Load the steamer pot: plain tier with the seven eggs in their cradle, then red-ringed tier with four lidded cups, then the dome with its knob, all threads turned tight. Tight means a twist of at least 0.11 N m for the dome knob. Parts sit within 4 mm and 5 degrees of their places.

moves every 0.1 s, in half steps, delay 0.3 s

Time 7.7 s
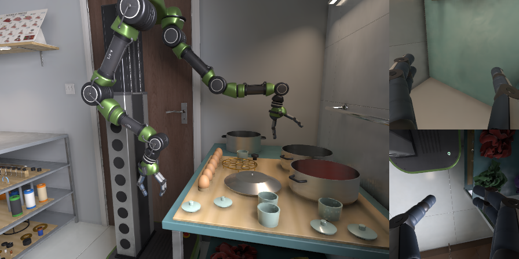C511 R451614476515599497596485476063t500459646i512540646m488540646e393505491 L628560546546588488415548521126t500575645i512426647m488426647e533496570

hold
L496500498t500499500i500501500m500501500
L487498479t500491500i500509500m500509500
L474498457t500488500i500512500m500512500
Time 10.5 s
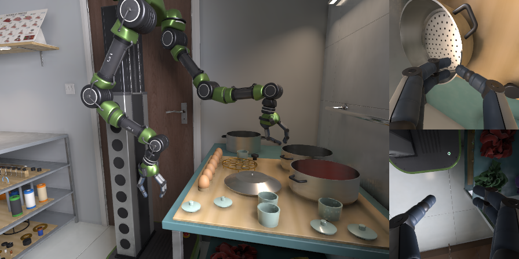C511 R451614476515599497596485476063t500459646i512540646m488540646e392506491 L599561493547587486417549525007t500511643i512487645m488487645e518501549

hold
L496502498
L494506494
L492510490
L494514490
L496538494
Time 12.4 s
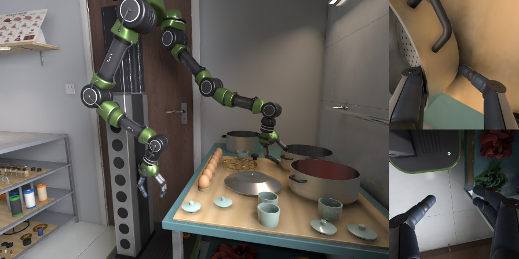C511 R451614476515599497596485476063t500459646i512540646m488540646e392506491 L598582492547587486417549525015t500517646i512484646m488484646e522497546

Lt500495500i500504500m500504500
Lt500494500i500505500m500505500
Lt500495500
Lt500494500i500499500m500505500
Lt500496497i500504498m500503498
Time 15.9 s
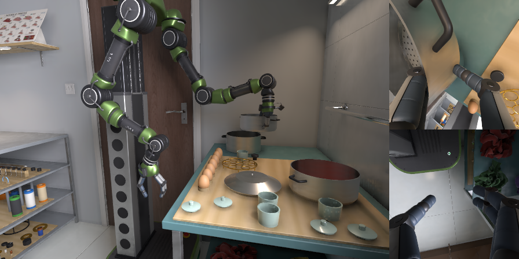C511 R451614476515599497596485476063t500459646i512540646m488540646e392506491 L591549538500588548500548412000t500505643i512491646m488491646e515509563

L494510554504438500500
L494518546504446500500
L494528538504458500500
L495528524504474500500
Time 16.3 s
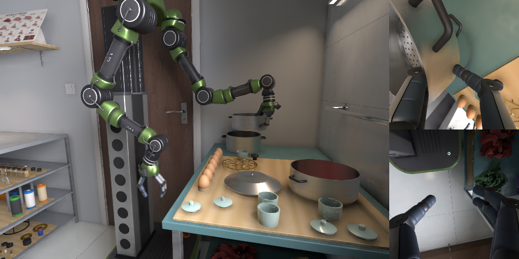C511 R451614476515599497596485476063t500459646i512540646m488540646e392506491 L590550547482587545532549419000t500505643i512491646m488491646e515509567

L495518512504486500500
hold
L498498500
L498496500502500502500
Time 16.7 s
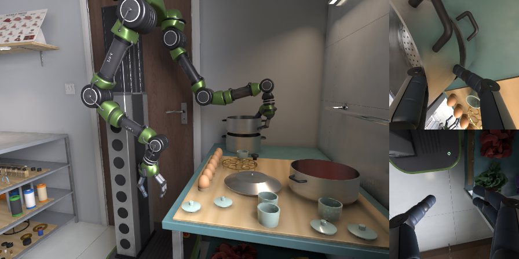C511 R451614476515599497596485476063t500459646i512540646m488540646e392506491 L589555553472587540551549429000t500505643i512491646m488491646e515510570

hold
hold
L500500500502498504500t500484492i500519490m500520489
L502502498504496504500
L504504496504494506500
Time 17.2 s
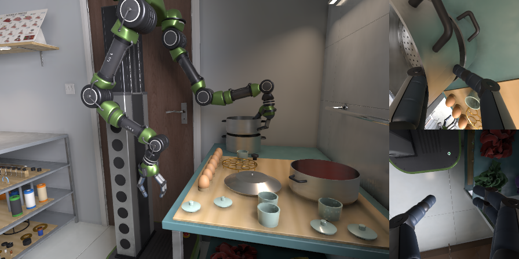C511 R451614476515599497596485476063t500459646i512540646m488540646e392506491 L589555553471587540552549430000t500505643i512491646m488491646e515510570

L506506496506494504500
L504512496504496504500
L500520498
L498524500
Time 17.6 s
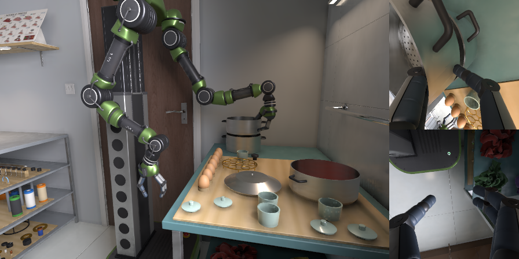C511 R451614476515599497596485476063t500459646i512540646m488540646e392506491 L590556553468586540552551432000t500506643i512492646m488492646e517509570

L498522502
L498514502
hold
L498500500
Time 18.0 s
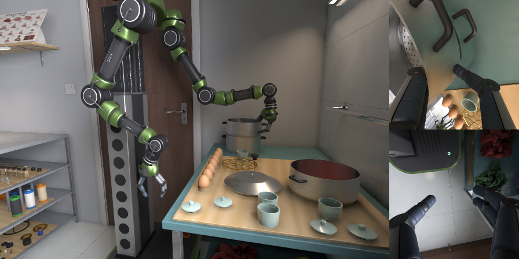C511 R451614476515599497596485476063t500459646i512540646m488540646e392506491 L590560553467585540553552433000t500506643i512492646m488492646e517509569

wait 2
L498500500500500500500t500492496i500510495m500510495
L498498500t500501500i500501500m500501500
Lt500502500i500499500m500499500
Lt500503500i500498500m500497500
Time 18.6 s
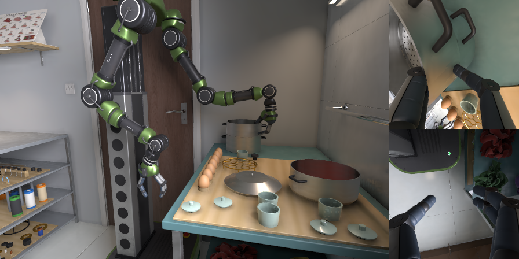C511 R451614476515599497596485476063t500459646i512540646m488540646e392506491 L590561553468586540553552433000t500506643i512492646m488492646e517509570

Lt500503500i500497499m500497499
L498494500t500509501i500492500m500492500
L498472500t500519501i500481500m500483500
L498444502t500525502i500476501m500477501
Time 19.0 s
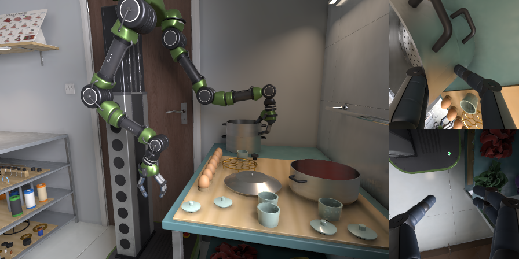C511 R451614476515599497596485476063t500459646i512540646m488540646e392506491 L590561553468586540553551433002t500508644i512489646m488489646e517509570

L498412502t500524501i500478500m500478500
R500496502 L496394500i500486500m500485500
R510482504506492496500 L494404494500504500500
R522464511512482491500 L489426483500510500500
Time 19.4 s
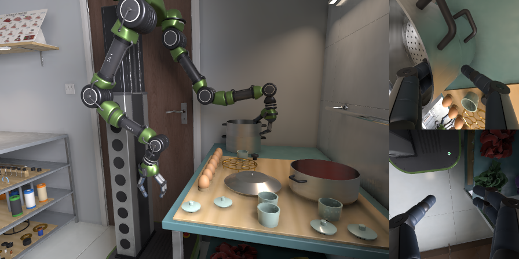C511 R451614476515599497596485476063t500459646i512540646m488540646e392506491 L590558553468586540553552433033t500525645i512474646m488475646e517509569

R541440516519470485500 L475454465498526496500t500502500
R557418520523462479500 L460470446499544488500
R577398523525458475500 L445482432499566478500
R589388526523456471500 L433488425499582472500
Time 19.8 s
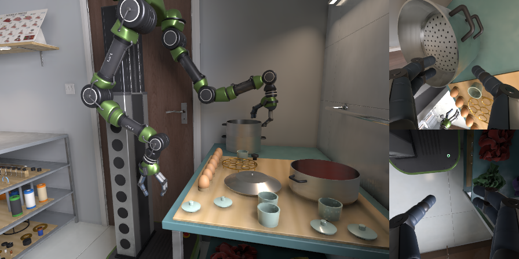C511 R454611477518598502597483481063t500459646i512540646m488540646e392505493 L589541551470586541551551431063t500540645i512461646m488461646e518508568

R601384528519454469500 L421496429499590468500
R609386531515452467500 L411502434499592468500
R615392535511450466500 L400512446499594470500
R618396541508446464500 L392522455497594474500
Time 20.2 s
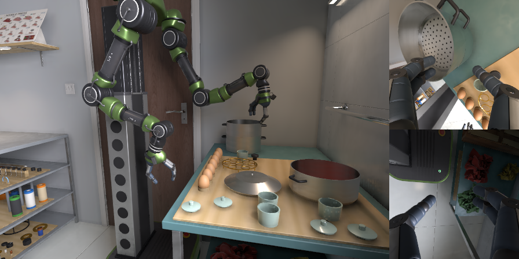C511 R465596481527594518596472499063t500459646i512540646m488540646e391504495 L582538541493588547531546417064t500541645i512461646m488461646e509512566

R622402547504440464500 L379536473497596480500
R624408551500434464500 L370548488495596486500
R628418552493426466500 L362560508492598494500
R630426548489420468500 L355570524492596502500
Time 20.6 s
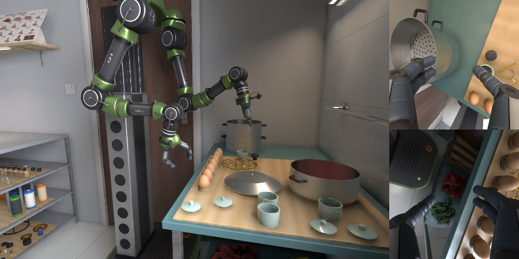C511 R487575488538585537583451527063t500459646i512540646m488540646e397510484 L565540530538585535484544411064t500541645i512460646m488460646e482521576

R633442536481416471500 L352576540492594508500
R633462524473416477500 L354578550492590510500
R632486504463418486500 L357578558493584512500
R629508488452422496500 L359580562495580512500
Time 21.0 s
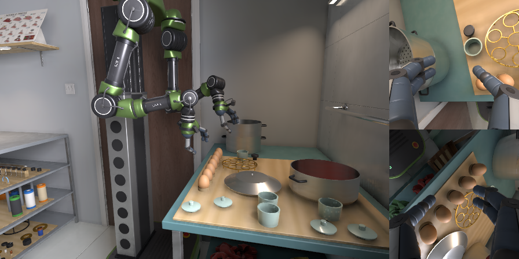C511 R509561496535579550552439560063t500459646i512540646m488540646e417518477 L542550530554584504440542432064t500541645i512460646m488460646e458521597

R619530475442428505500 L365582568499574512500
R607544471435434511500 L371586573502566510500
R591548472435442511500 L379590579508558510500
R575546475438452509500 L386596583512550511500
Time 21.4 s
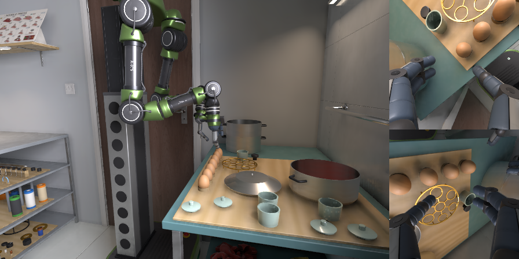C511 R529559497519586547516450585063t500459646i512540646m488540646e438522477 L520562538546586479414537464064t500541645i512460646m488460646e441515607

R555542482452464504500 L396602590517542513500
R538536490466476501500 L404606594521534513500
R520524493482488499500 L416610596527526513500
R508512496 L428612599532518511500
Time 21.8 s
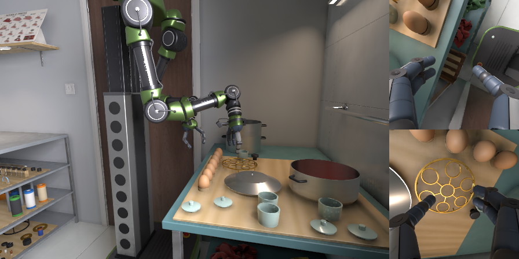C511 R546566492501599516484484597064t500459646i512540646m488540646e459521481 L499578551531590468405532499064t500541645i512460646m488460646e425506612

L442610598536510510500
L456604590536504508500
L475584573530500505500
L488562556524498503500
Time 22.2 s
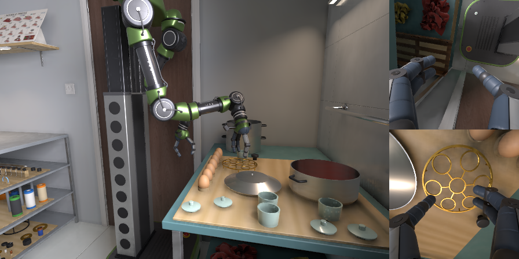C511 R551571490499600500474499596064t500459646i512540646m488540646e464520483 L482599570518596478405522521064t500541645i512460646m488460646e417503604

L495534532
L497514516508498500500
hold
hold
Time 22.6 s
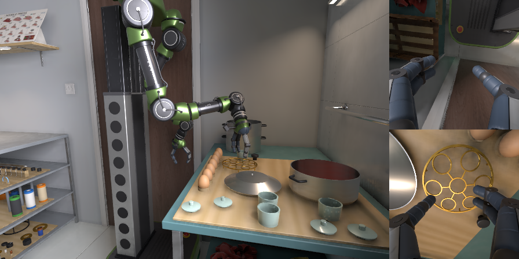C511 R551571490500600500474499596064t500459646i512540646m488540646e464520483 L478613581515599493404516524064t500541645i512460646m488460646e418505599

hold
hold
hold
L500500498
L498502496
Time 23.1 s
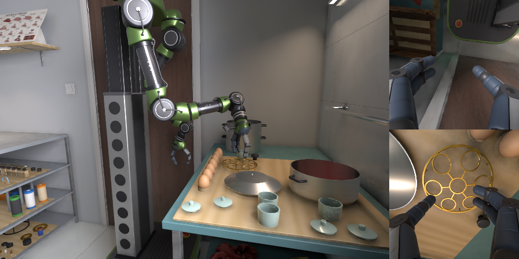C511 R551571490500600501474499597064t500459646i512540646m488540646e464520483 L478614583514599496404515524064t500541645i512460646m488460646e419506598

hold
L498500498
hold
hold
R498516496
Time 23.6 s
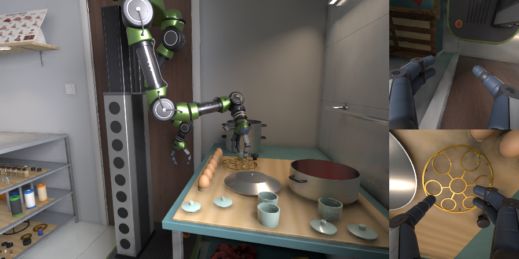C511 R551571490500600501474499597064t500459646i512540646m488540646e464520483 L477615583514599496404515524064t500541645i512460646m488460646e419506599

R496534492
R494552492
R496558496
R498554500
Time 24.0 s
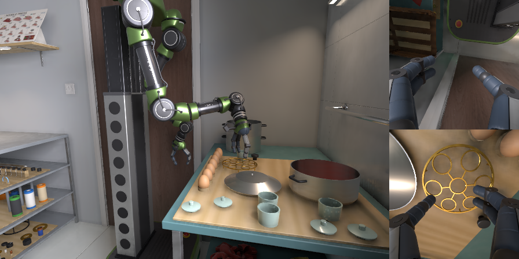C511 R551573490500600501474499597064t500459646i512540646m488540646e464520483 L478615583514599496404515524064t500541645i512460646m488460646e419506599

R498546500
R498528500
hold
hold
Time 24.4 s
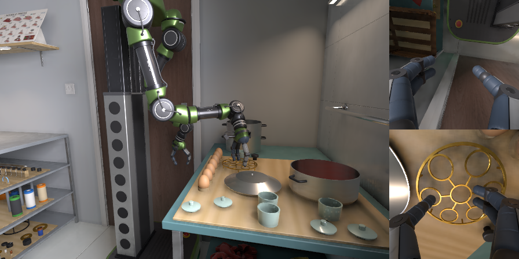C511 R551582489499600500474499597064t500459646i512540646m488540646e463520483 L477615583514599496404515524064t500541645i512460646m488460646e419506599

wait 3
R500500500t500505500i500495500m500495500
hold
Rt500505500i500495500m500495500
Rt500505500i500495500m500495500
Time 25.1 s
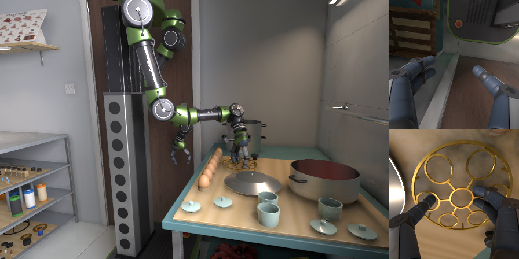C511 R551585489500600501474499597063t500459646i512540646m488540646e463520483 L477615583514599496404515524064t500541645i512460646m488460646e419506599

Rt500501500i500499500m500499500
Rt500504499i500498500m500498500
R498486500
R498462500i500497500m500497500
R502428508500498500500
R505396520500494500500
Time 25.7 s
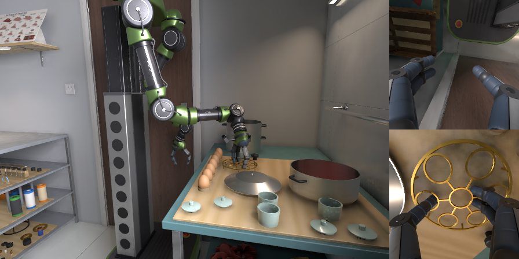C511 R551585489500600501474499597055t500463646i512536647m488536647e464520483 L477615583514599496404515524064t500541645i512460646m488460646e419506599

R512376541500490500500
R519368563500484500500
R524374585500480500500
R530382603500476500500
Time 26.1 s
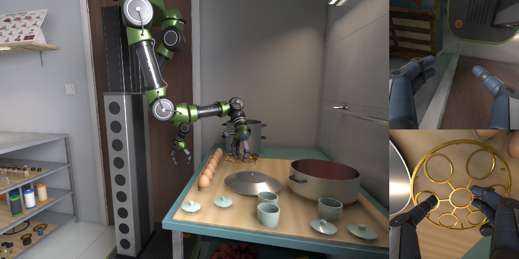C511 R551575490500600501473499596054t500464645i512536647m488536647e463520483 L478615583514599496404515524064t500541645i512460646m488460646e419506599

R533394616500474500500
R537402622500474500500
R537412628500474502500
R538418632500474502500
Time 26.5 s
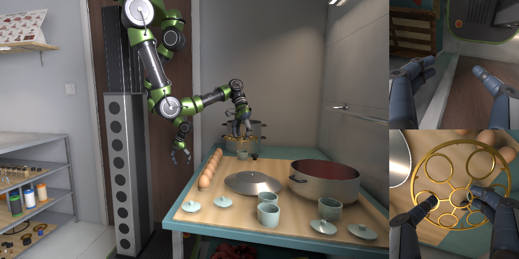C511 R555554503500600500463500593054t500464645i512535647m488536647e470518488 L477615583514599496404515524064t500541645i512460646m488460646e419506599

R540426638500474500500
R540434640502476500500
R542444644502476500500
R542452646502478500500
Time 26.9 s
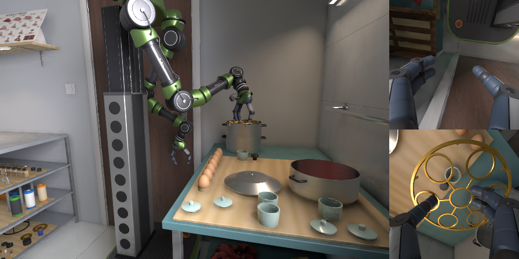C511 R562538525500600500448500586054t500464645i512535647m488536647e482512500 L478615583514599496404515524064t500541645i512460646m488460646e419506599

R540468642502480498500
R538486632502482498500
R529508605502486498500
R519526569502490498500
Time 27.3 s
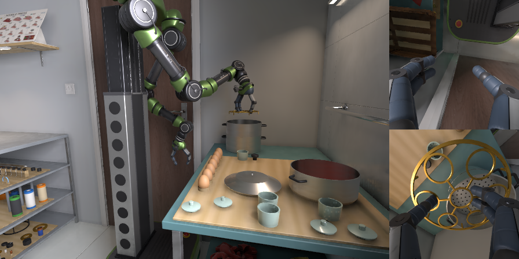C511 R569528550499600499437500577054t500464645i512535647m488536647e493500514 L478615583514599496404515524064t500541645i512460646m488460646e419506599

R508532536
hold
hold
R498500498
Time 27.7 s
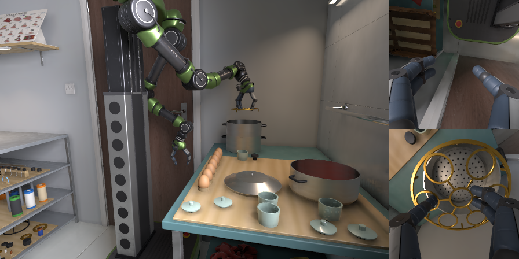C511 R575528570499600499430500571054t500464645i512535647m488536647e499488526 L478615583514599496404515524064t500541645i512460646m488460646e419506600

hold
hold
hold
hold
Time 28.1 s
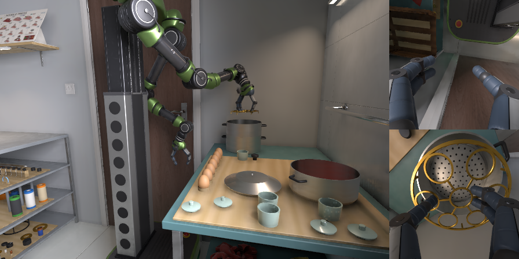C511 R576531571500600500429500571054t500464645i512535647m488536647e499487527 L478615583514599496404515524064t500541645i512460646m488460646e419506599

R496496496
hold
hold
hold
hold
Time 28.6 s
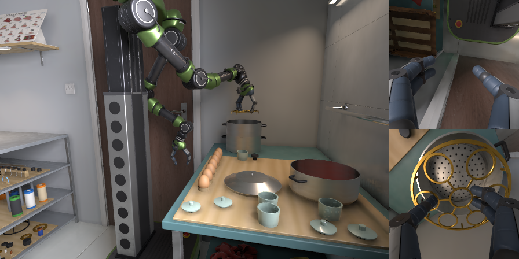C511 R576531571500600500429500571054t500464645i512535647m488536647e499487527 L478615583514599496404515524064t500541645i512460646m488460646e419506599

R496520500502498502500
R494546498506498504500
R494572498
R494586498
R496590498
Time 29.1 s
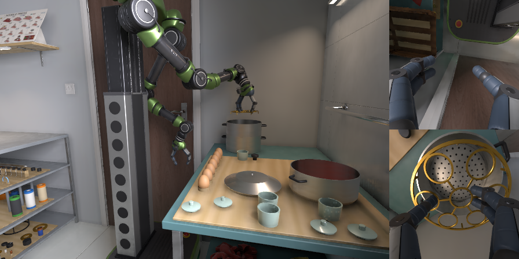C511 R576532571499600501429499570054t500464645i512535647m488536647e499487526 L478615583514599496404515524064t500541645i512460646m488460646e419506599

R496594498
R498592498
R498590498
R498570498
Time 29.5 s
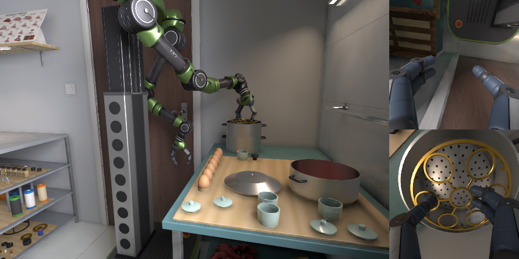C511 R575549571498600502429497570054t500464645i512535647m488536647e499489525 L478615583514599496404515524064t500541645i512460646m488460646e419506599

R496546498
R498520500
hold
hold
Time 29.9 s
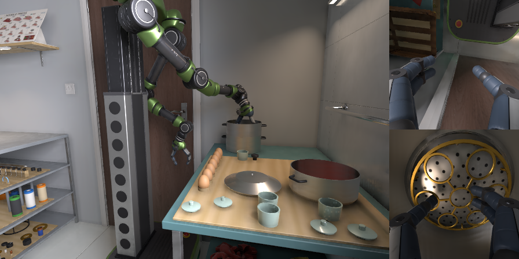C511 R575562571498600502429497570054t500464645i512535647m488536647e500487526 L478615583514599496404515524064t500541645i512460646m488460646e419506599

hold
R498500498500498500500t500502500i500498499
R498498498t500501500i500499500m500499500
Rt500499500i500501500m500501500
R498494498t500498500i500503500m500503500
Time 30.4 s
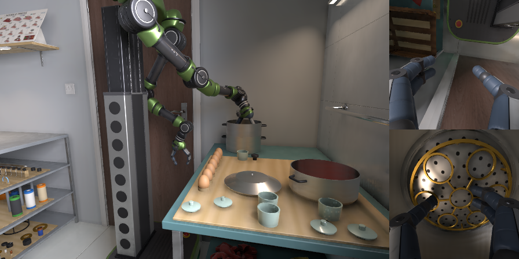C511 R575564571498600503429497570054t500464645i512535647m488536647e500486527 L478615583514599496404515524064t500541645i512460646m488460646e419506599

R496472498t500497500i500503500m500503500
R494444496
R485408487500496500500
R467388471500490500500t500499500i500501500
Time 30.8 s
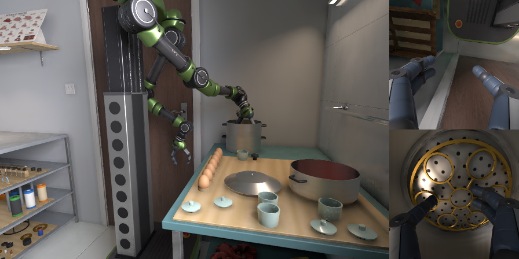C511 R575564571498600503428497570056t500463645i512536647m488537647e500486527 L478615583514599496404515524064t500541645i512460646m488460646e419506599

R440392445500480500500t500499500
R415410422500472500500
R394442401500464502500
R383470391498460502500
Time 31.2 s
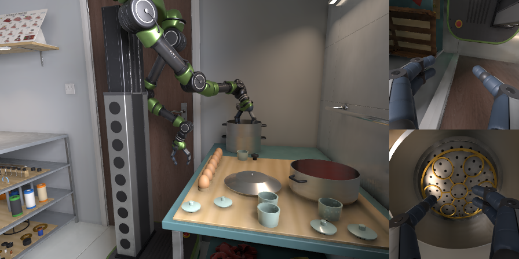C511 R573551570498600503427497568060t500461645i512538647m488539647e496493523 L478615583514599496404515524064t500541645i512460646m488460646e419506599

R377506385498460502500
R379532387498460502500
R385562393498464502500
R396584403498466502500
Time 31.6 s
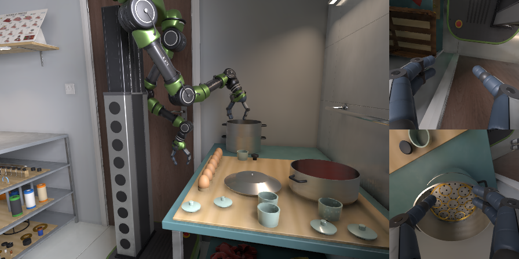C511 R558539555498600503415497553061t500460645i512539647m488539647e481509509 L478615583514599496404515524064t500541645i512460646m488460646e419506599

R413604420498472502500
R435614439500480502500
R460604462500488502500
R477584481500494500500
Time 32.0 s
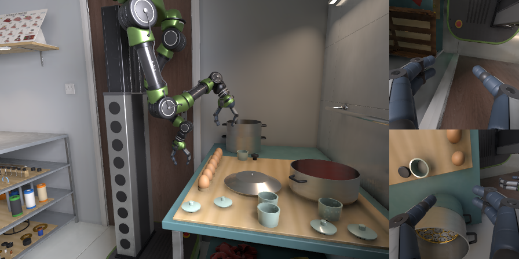C511 R538547537497600501406497533061t500460645i512539647m488539647e460520491 L477615583514599496404515524064t500541645i512460646m488460646e419506599

R490550494
R496524498
hold
hold
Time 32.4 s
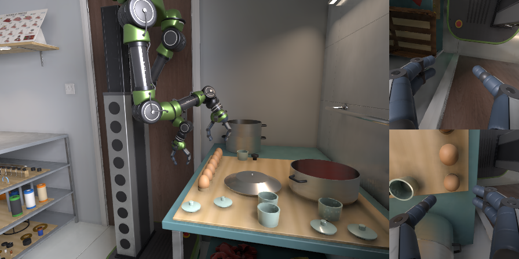C511 R529565529496600501403496524061t500460645i512539647m488539647e447522480 L477615583514599496404515524064t500541645i512460646m488460646e419506599

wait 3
R502500500
hold
hold
R500500500
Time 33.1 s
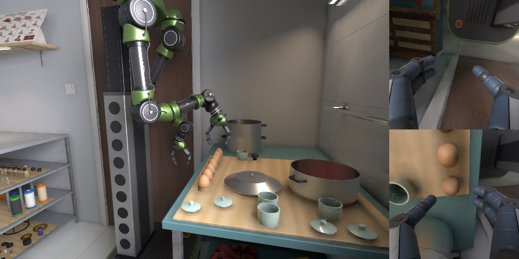C511 R529568528497600501403496524061t500460645i512539647m488539647e446522479 L477615583514599496404515524064t500541645i512460646m488460646e419506599

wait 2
R500504498t500505500i500495500m500495500
R502508496
R504512494t500505500i500495500m500495500
R504516492t500502500i500498500m500498500
R504532494t500504500i500497500m500497500
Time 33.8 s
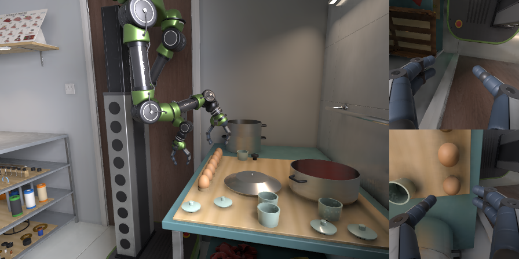C511 R529568528497600501403497524060t500461645i512538647m488539647e447522480 L477615583514599496404515524064t500541645i512460646m488460646e419506599

R502550496t500502500i500498500
R500556498t500501500i500499500m500499500
R498548500t500499500
R498528500
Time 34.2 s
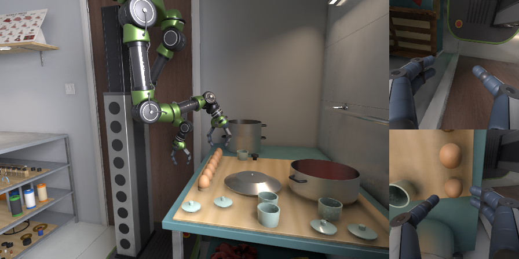C511 R530571528496600501403496524051t500466645i512534647m488534647e447522480 L477615583514599496404515524064t500541645i512460646m488460646e419506599

hold
hold
R500500498
hold
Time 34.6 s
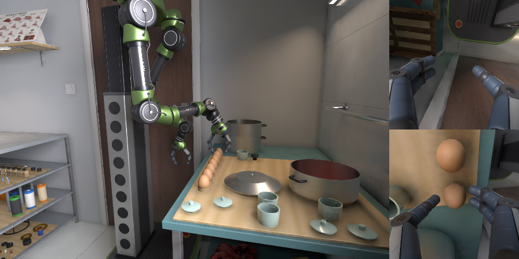C511 R530580527496600500403496524049t500467645i512533647m488533647e446522479 L477615583514599496404515524064t500541645i512460646m488460646e419506599

Rt500504500i500496500m500495500
Rt500505500i500495500m500494500
Rt500505500i500495500
Rt500505500i500495500m500494500
Rt500505500i500495500m500494500
Rt500505500i500495500m500494500
